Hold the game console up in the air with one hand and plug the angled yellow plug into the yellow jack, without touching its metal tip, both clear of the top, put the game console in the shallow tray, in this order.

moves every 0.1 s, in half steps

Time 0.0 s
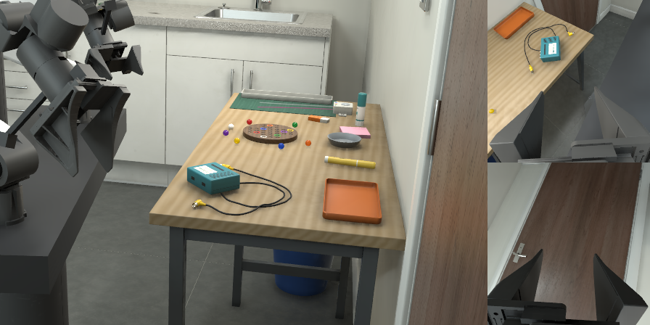C519 R449579476567557453546517587075 L436577631549565441419509442075

hold
L512502503505502495500
L531506508516504488500
L551512501527516476500
L570516486538532465500
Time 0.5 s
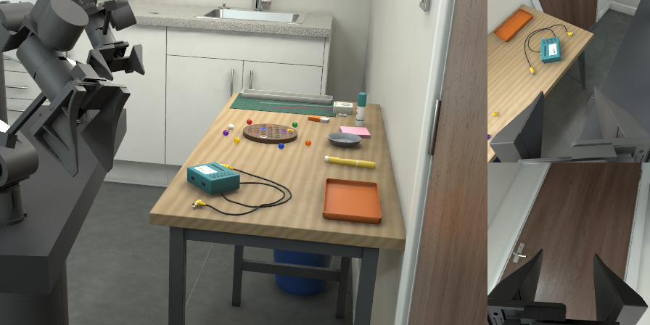C519 R449578476567557453546517587075 L437577630549565442416516447075

L581514470548550453500
L586506457553562442500
L587504453555568434500
L586508451556572430500
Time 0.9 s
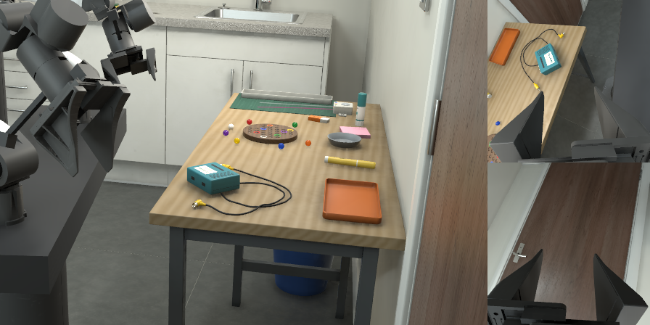C519 R449578476567557453546517587075 L444581623541569441409535477075

L584508450555574428500
L584508450553576427500
L584514450552576429500
L581520452552576431500
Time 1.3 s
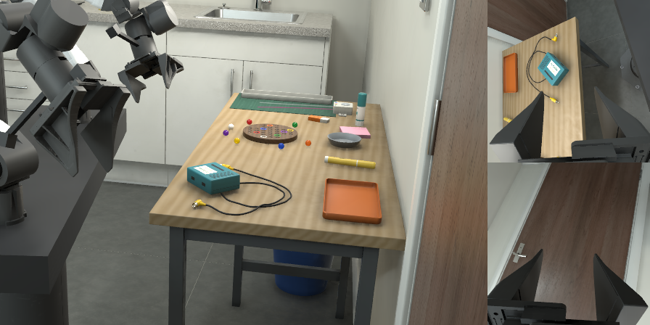C519 R449578476567557453546517587075 L452585616538572442417554514075

L578522450550578431500
L578522450547580432500
L578524450547580432500
L578524450547580434500
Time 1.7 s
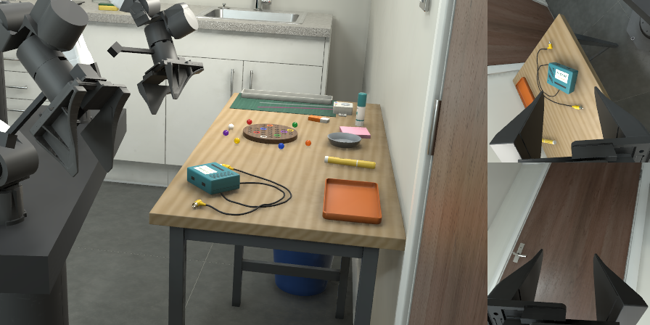C519 R449578476567557453546517587075 L460589609535575444442564550075

L578524450544580435500
L578526449544580435500
L578526449542580435500
L576528448542582437500
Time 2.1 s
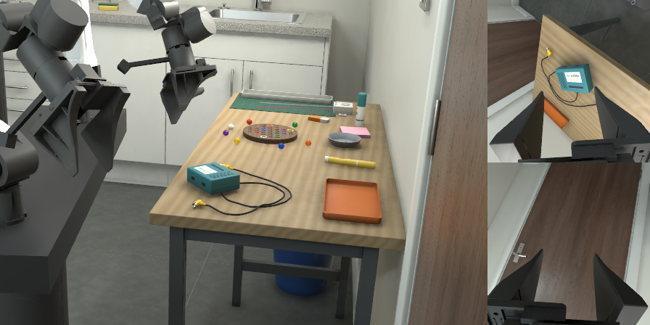C519 R449578476567557453546517587075 L468594602534577445477563574075

L576528448540582436500
L578528449540582436500
L579526447540582436500
L579526447539582434500
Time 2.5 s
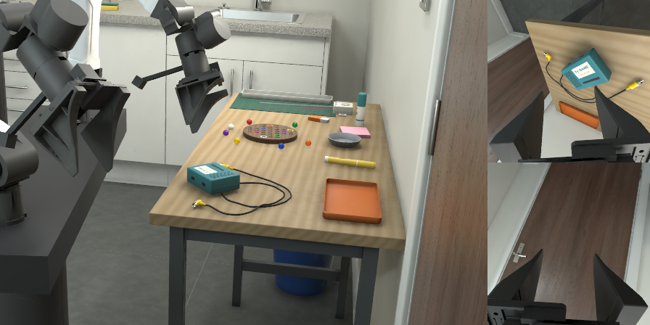C519 R449578476567557453546517587075 L476598595533578446517551584075

L579526445539582434500
L580528443539582434500
L582528443537582433500
L584528442537582433500
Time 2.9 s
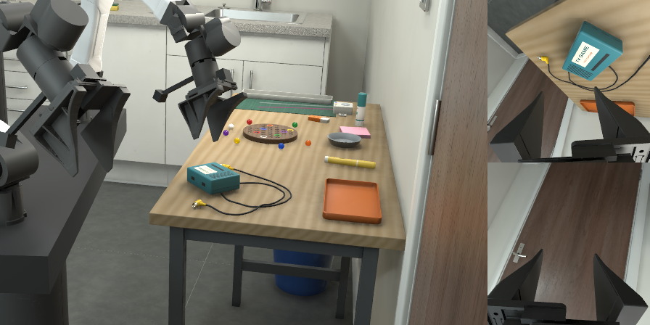C519 R449578476567557453546517587075 L485601587534577446555530578075

L585528440535582433500
L585528438535580433500
L581532437530576436500
L575540437526568441500
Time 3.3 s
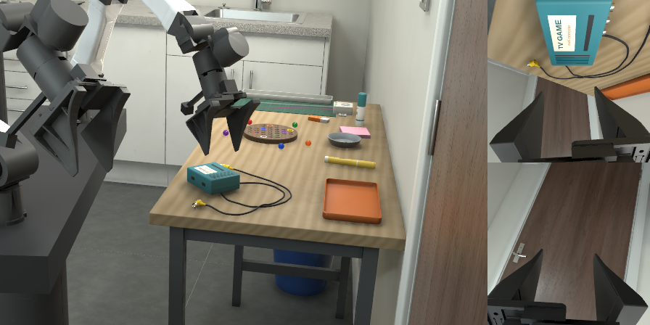C519 R449578476567557453546517587075 L493606580535576446581504558075

L552556454522552458500
L523572477519534476500
L506570493513520489500
L500554500509510496500
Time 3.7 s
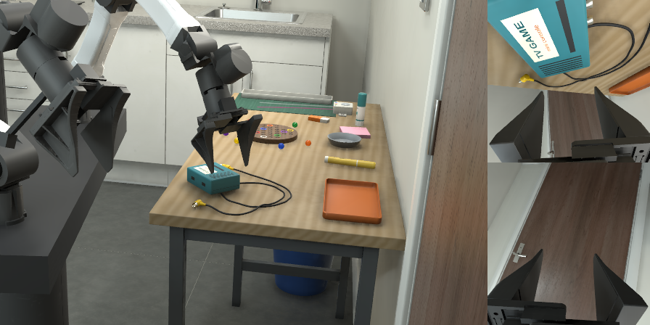C519 R449578476567557453546517587075 L497613576534577446590491544075

L498538501
hold
hold
L498528499502500499500
L499530496501496498500
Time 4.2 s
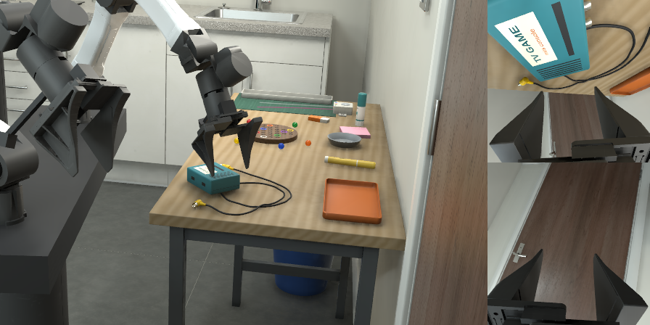C519 R449578476567557453546517587075 L497614576534576445590490543075

L498542491499494498500
L497556487497494495500
L495570488
L495580497500496500500
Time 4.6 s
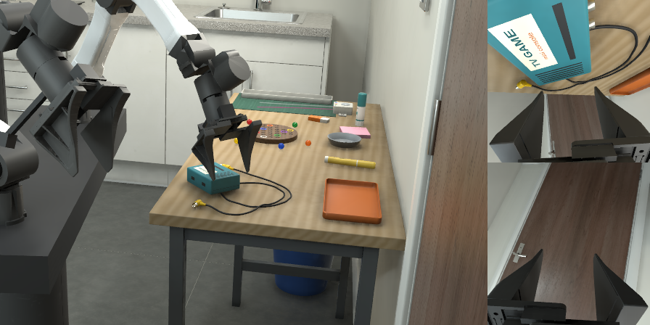C519 R449578476567557453546517587075 L497616576537575445589489544075

L495578505501498502500
L495566509503498503500
L497548510
hold
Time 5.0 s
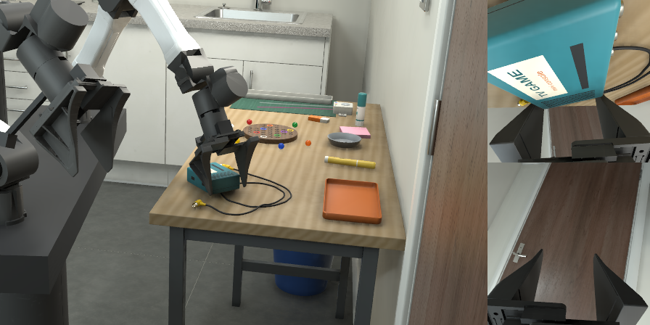C519 R449578476567557453546517587075 L496624576536576446589489544075

L498526506502500501500
hold
L496524507
L505502503499498498500
L523468500494494492500
L525468499
L518492501496498499500
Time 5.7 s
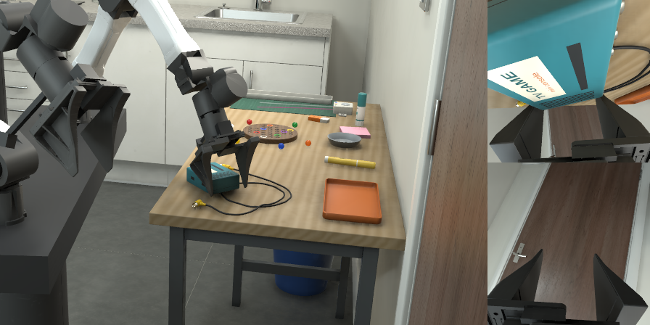C519 R449578476567557453546517587075 L497624576537575445589489545075

L511508505497496505500
L504518507493488511500
L501524511491480516500
L500528515491474518500
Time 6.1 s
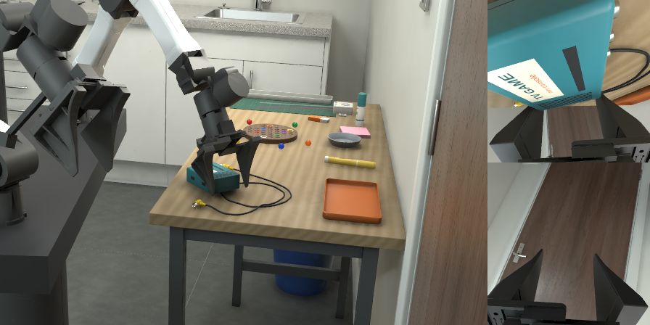C519 R449578476567557453546517587075 L498624577537575445588491547075

L501522513488472522500
L501512504485474525500
L500506500482478528500
L499502498482484528500
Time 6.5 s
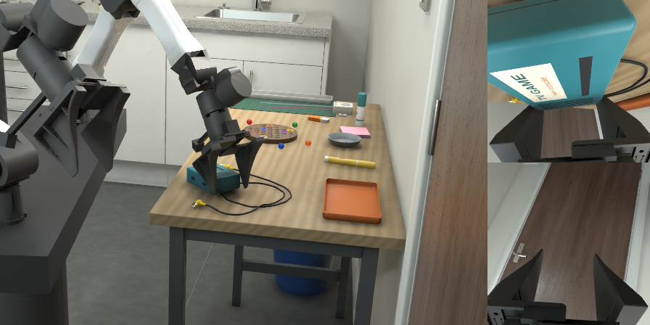C519 R449578476567557453546517587075 L498625578537575445583499556075

L501500496483488526500
L505500497486492523500
L509492498491494510500
L511482499500498492500
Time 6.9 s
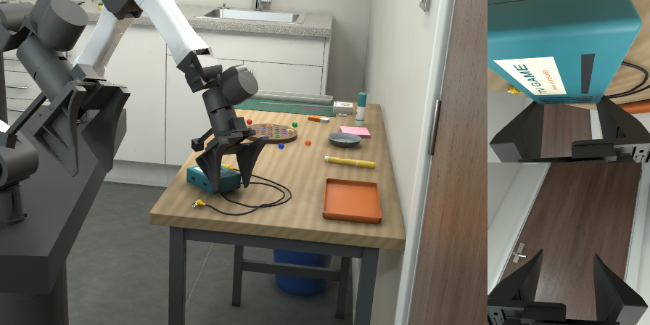C519 R449578476567557453546517587075 L498624578534574442580509559075

L507482498507500483500
L501486496510500478500
L501488498510500478500
hold
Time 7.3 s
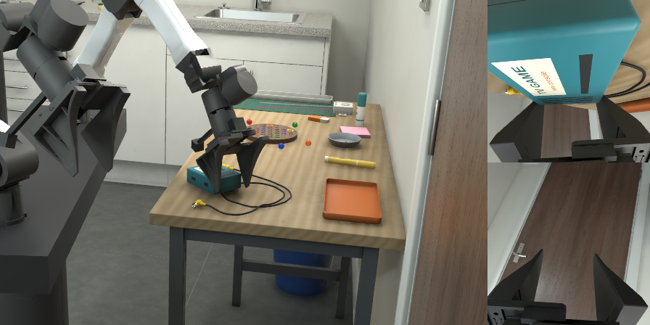C519 R449578476567557453546517587075 L498624577537574444580505559075

L502484499
hold
hold
R515504512510506492477 L505478497498502491460
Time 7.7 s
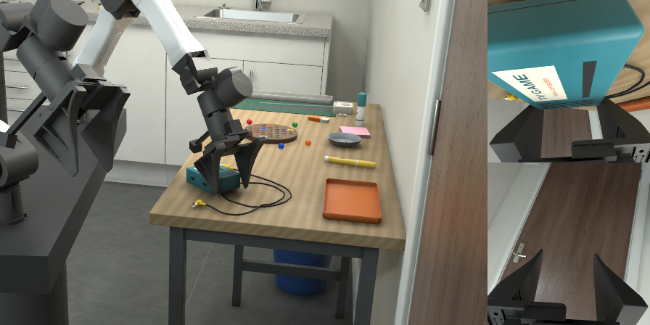C519 R449578476567557453546517587075 L498624577539575446580501560075

R533506525523510483500 L505476495498502491460
R561510558541510472500 L505476495498502491490
R588510588557508464500 L503476495498502491490
R605512619571504459500 L501478496500502494490
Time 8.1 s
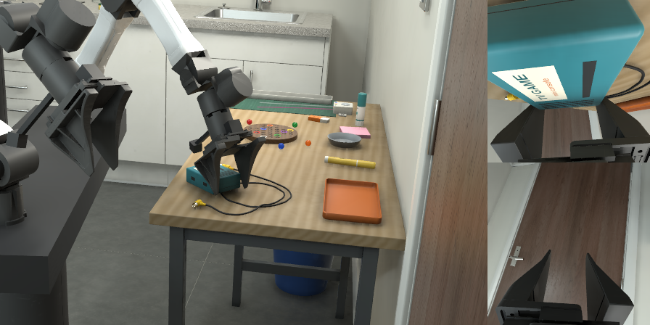C519 R452579480570558458547508588052 L498624578539575446580501560073

R609516641581498462500 L499476498499500496500
R597518655586498467500 L497454497495496505500
R583516659586500473500 L493434496489488518500
R568510663586500480500 L483432495484474543500
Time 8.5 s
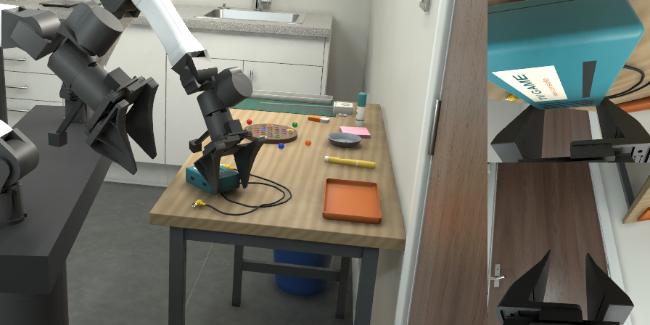C519 R465582498579558478542476588052 L498624578539575446580501560073

R555506664585502486500 L480430490480458565500
R543504671588500490500 L487422480476448574500
R531502678590498497500 L493428481474440580500
R517504683590496506500 L490450485477438585500
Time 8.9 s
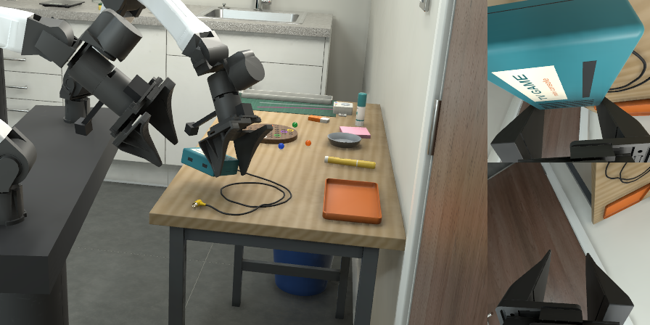C519 R472584522582558504536444574052 L499613576531577444567524570073

R501506682590496512500 L484476490482440588500
R486502674587500517500 L481494493485444585500
R474500667584502520500 L486496492488450575500
R466496665579502523500 L494492492489462557500
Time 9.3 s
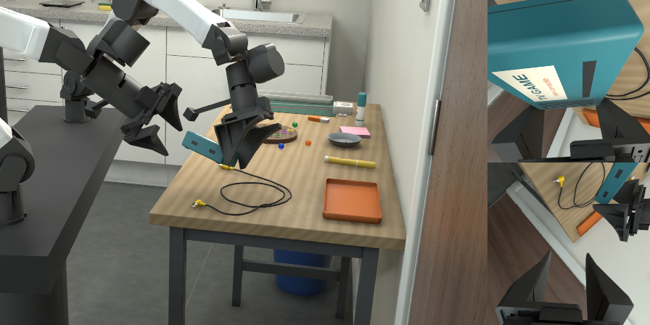C519 R470585546577558527537425554052 L500610574521580444539546580073

R464494664574498526500 L500488492
R470504656564494525500 L502490492
R481514640551490524500 L500494494495490517500
R500516608535492518500
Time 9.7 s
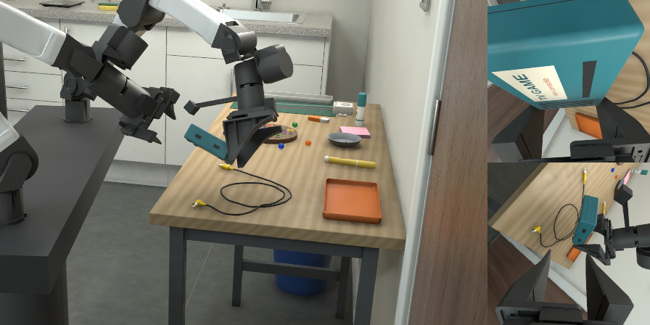C519 R464587567568557546545418536052 L500608573516581444525552582073

R515512575 L497502497
R520500547515498504500
R519486530
hold
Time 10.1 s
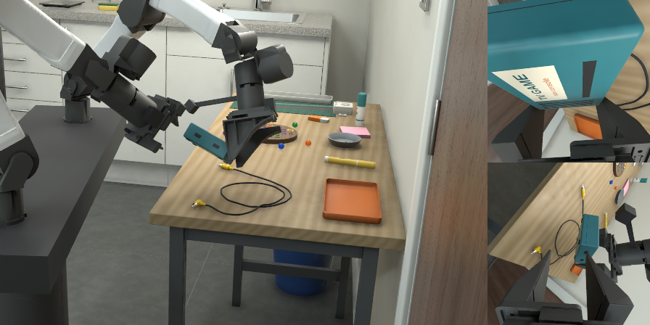C519 R465592574563559550550419532052 L500608574515581444523552582073

hold
R520464518512500493500
R530456520515502492500
R544440530522502489500
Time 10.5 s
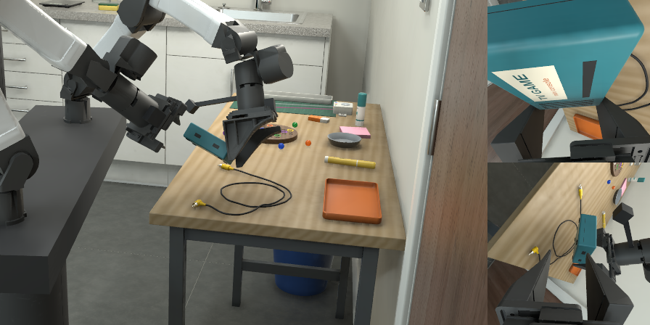C519 R466591574564558550549419531052 L500608574515581444523552582073

R556430544526502486500
R568440554525502486500
R576460558
R572486557513500489500
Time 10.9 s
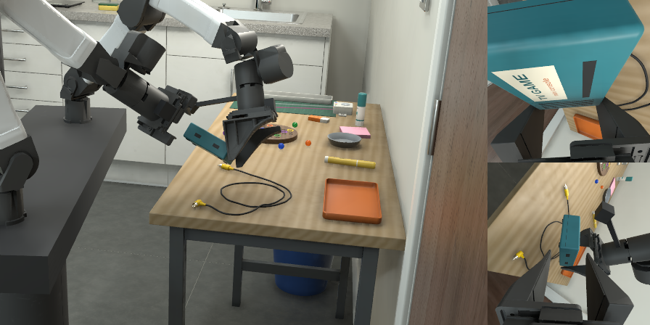C519 R472587579566552553547415525052 L500608574515581444523552582073

R564506548506498491500
R552512539
R542506530503498495460
R534500521503498495460
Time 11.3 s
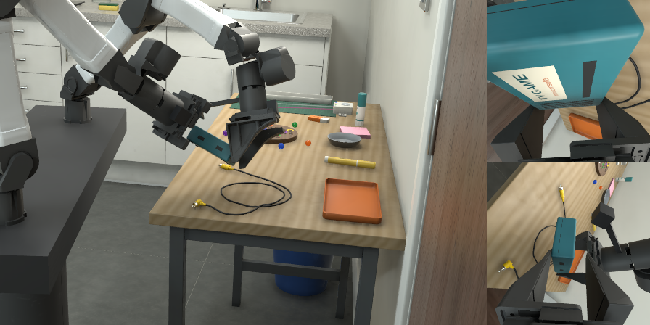C519 R478591584566553554547415526045 L502610576517582446522550584073

R527492514504500493460
R526480511505500491490
R525480509505502491490
R525480509504502493490
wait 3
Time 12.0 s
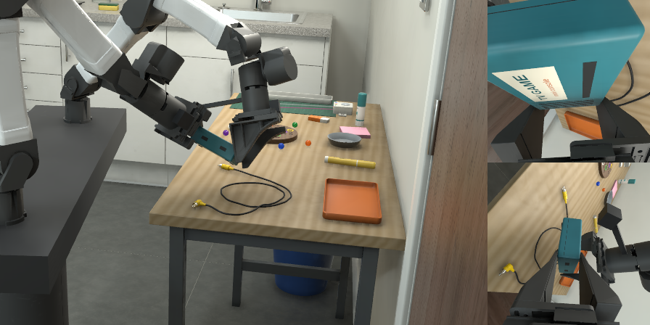C519 R478593584565554554547416526033 L503610577518583447522550584073

R521482508504502493525 L488488476493502504500
R519484505503502495500 L496490482496502501500
R515486506503500495500 L499490487
R511490505505498495500
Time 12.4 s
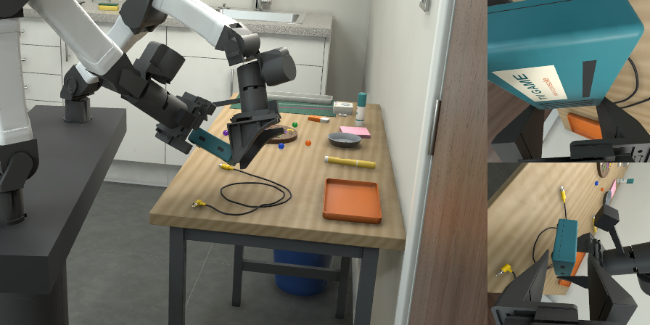C519 R479592585565553555547416526058 L502610576517582446522550584073

R512500508507498496500
R514508510509498496500
R517518513511498497500
R519524513
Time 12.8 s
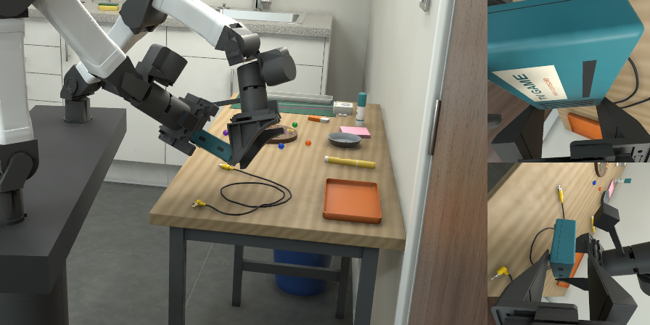C519 R480593586565551556546414524058 L502610576517583446522550584073

R521520514511500497500
R521512514509500498460
R516506510509500498460
R511502507506500500460
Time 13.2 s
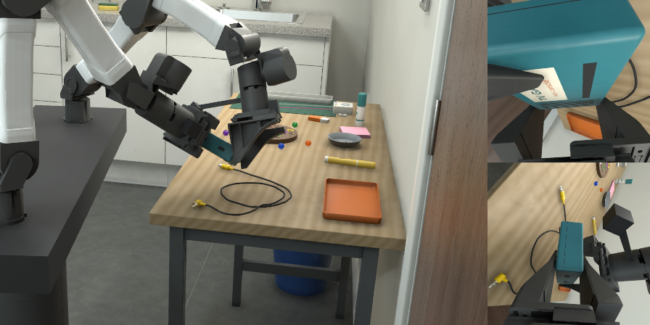C519 R482596587565550557546414524034 L502610576517583446522550584073

R511494505507502498490
R509494505506502500490
R510494503506502500490
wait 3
R512480508510502494500 L498498493497502503510
R516470510512502493500 L496504499501502504500
R514472510 L503506505502502507500
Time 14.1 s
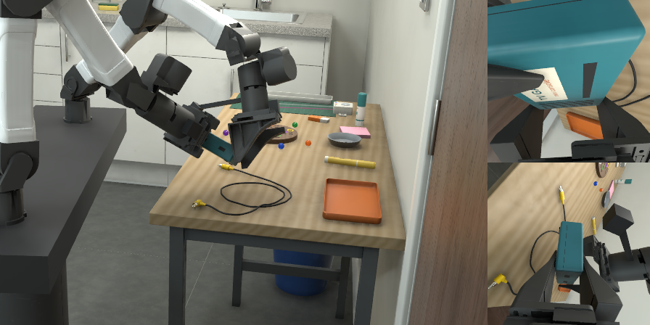C519 R482596587565550557546414523034 L503610577518583446522550584075

R511476507509500498500 L513504512504504509500
R500474494504502507500 L526500511
R485470471499504520500 L535496507502504507500
R465462439495508540500 L539494508501502504500
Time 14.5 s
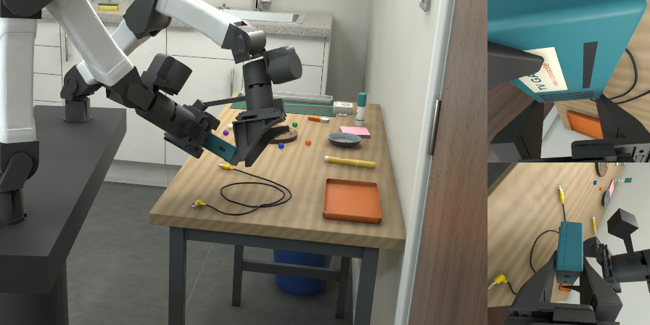C519 R482596586565551557547415523034 L506609577517583447522549584075

R451442406496514555500 L535492509500502500500
R445418388500518562500 L520484501503502495500
R441408381503522567500 L505474491506506487500
R431412380508522570500 L492480483512508480500
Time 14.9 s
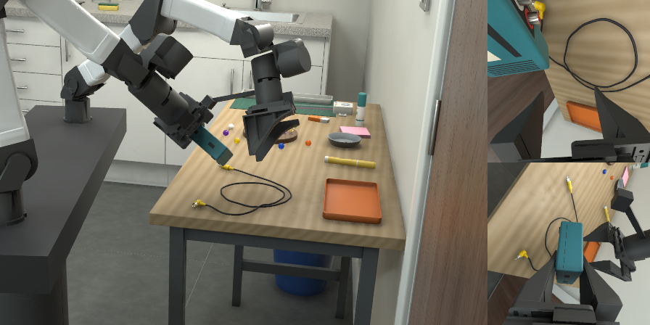C519 R479587573558563551564425520034 L510606577519582447523549584075

R422418382511522573500 L482486481517508476500
R420420383516522573500 L469488471525512469500
R424418388519520569500 L456488463529514462500
R440420401523522562500 L448484453533518453500
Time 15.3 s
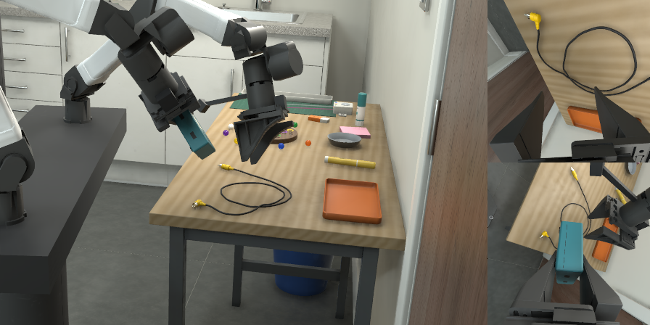C519 R474577556547576546583444508034 L506608574521586453529540587075

R455426413523522554500 L440484445535520445460
R472436434521518539500 L430490436535522441460
R486448453517514523500 L422504429534524443460
R493462473 L425548438529524454465
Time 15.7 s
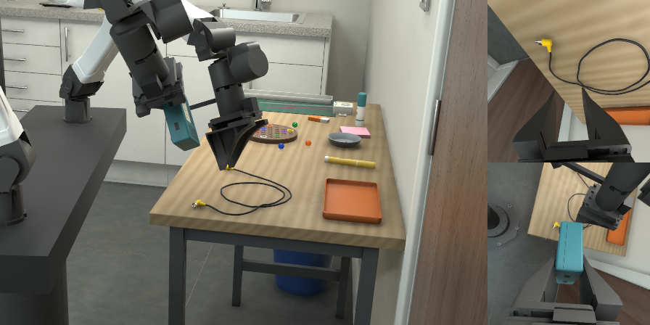C519 R472569543538580546592460493034 L493609566532588464545520587033

L435590456527520470500
L458598480521512483500
R499480504 L477588500517506492500
L497568510
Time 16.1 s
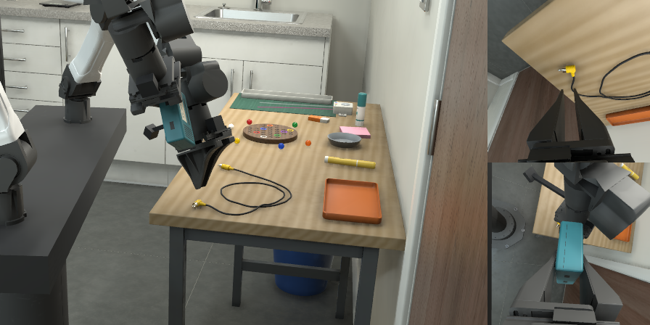C519 R471568541535581546593465490034 L483618559537588469554507584015

hold
hold
hold
L508530508502494501500
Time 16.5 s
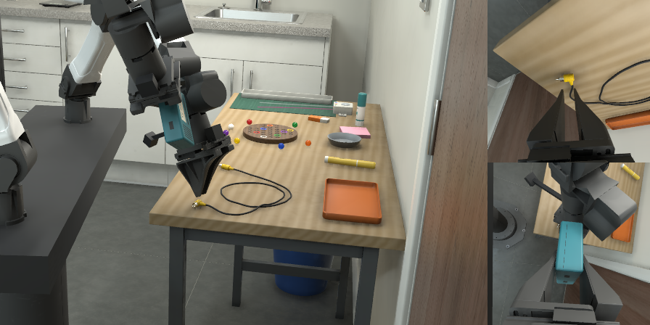C519 R470568541535581547593465491034 L483622560538588471554505584015

L513536512502486501500
L517544513499482502500
L521554514499478502500
L521560516
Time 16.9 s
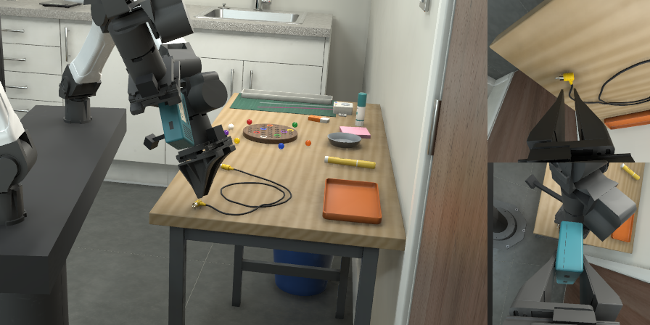C519 R470568541535581547593465491034 L484623560539587471551506586015

L514564518503484503500
L503566521505488503500
L494564523509492506500
L492556523
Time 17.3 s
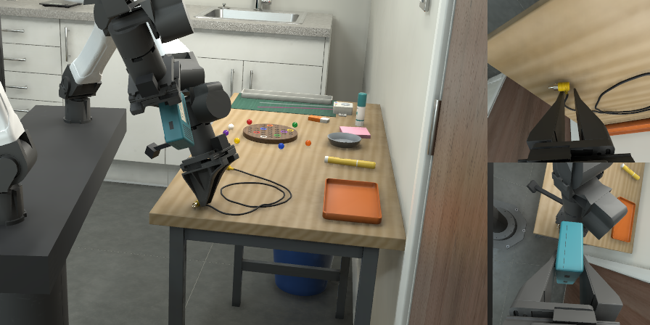C519 R470568541535581547593465491034 L485628561540588473547506588015

hold
hold
L498540516505496503485
L501532511504496501500
L502530509
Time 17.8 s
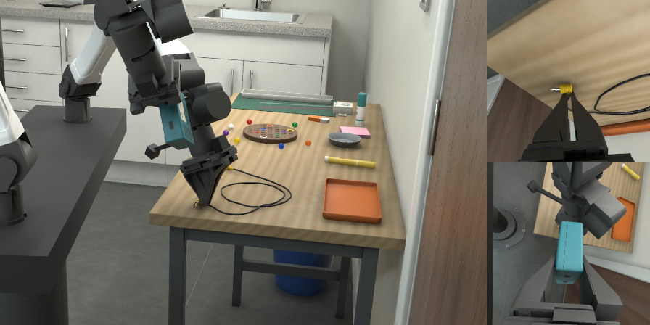C519 R470568541535581547593465491034 L486628561540588474546505588005

hold
L499532510503496503500
L499524510
L506480500497494497500
L515428490489492489500
L518382488478486473500
L519340493466480458500
L517306505452472441500
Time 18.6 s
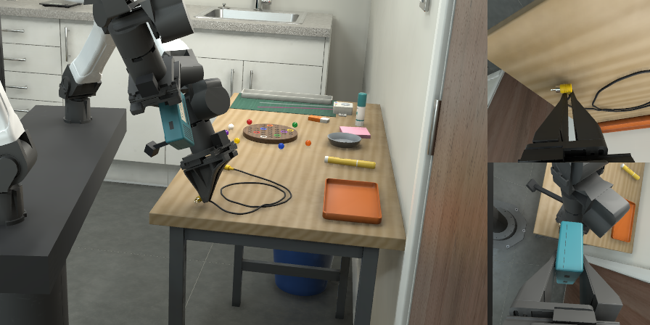C519 R470568541535581547593465491034 L486623562544586473544506589005

L517294515438464429500
L509308519432460428500
L504332524429456431500
L499350518428454437500
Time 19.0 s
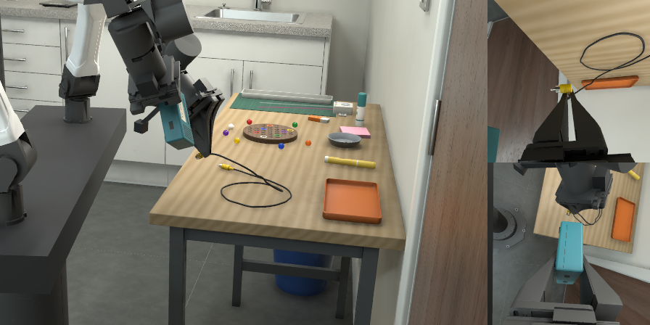C519 R470568541535581547593465491034 L485599566568564463536515592005

L497356510424452442500
L495354495419454447500
L493354481415456452500
L491372464422462460500
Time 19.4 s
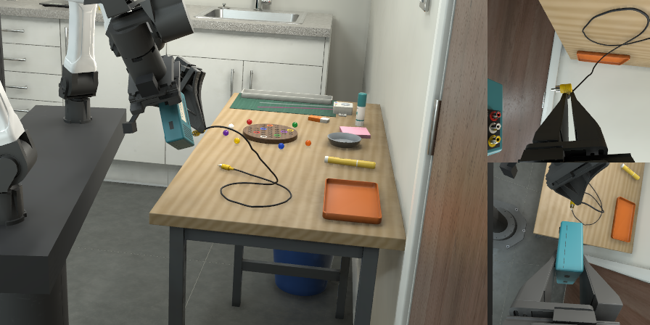C519 R470568541535581547593465491034 L482589568583542463527529592005

L490398454434470470500
L488428451453480481500
L487452457472488488500
L491476471
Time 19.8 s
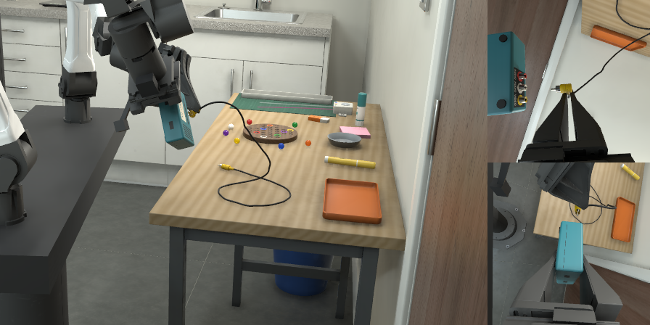C519 R470568541535581547593465491034 L480576562591521464523548585005

L499488479492494498500
hold
L506488487
hold
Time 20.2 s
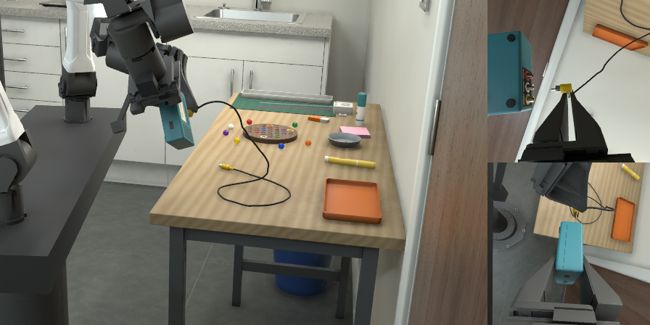C519 R470568541535581547593465491034 L479576560592519465522550584005

hold
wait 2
L500500492500498500500
L496506493503498503500
L490508491508498502500
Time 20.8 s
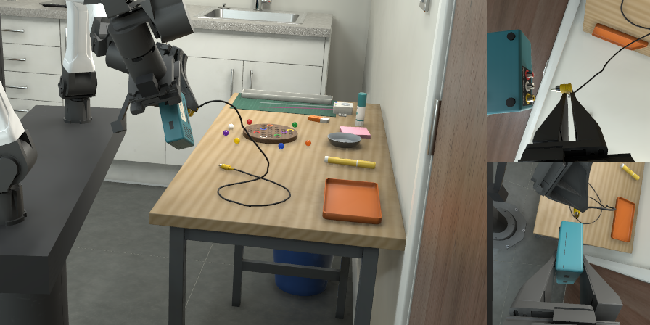C519 R470568541535581547593465491034 L479575560592519465521550584005

L485504488
L481478487502500501500
L483452487493500496500
L487442488489500495500
